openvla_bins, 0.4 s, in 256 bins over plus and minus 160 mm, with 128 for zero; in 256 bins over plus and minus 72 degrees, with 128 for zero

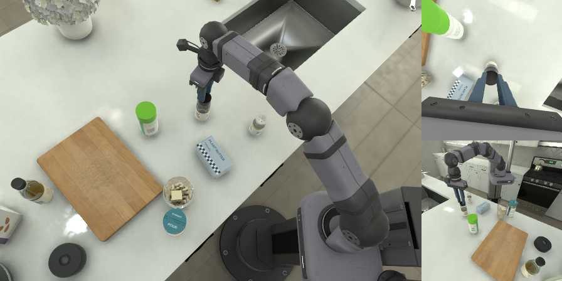R -22 -154 987, -11 37 92, 53 -77 37, 28. Camera 1024, 11 -36 -93

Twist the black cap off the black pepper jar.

130 134 135 128 129 128 55
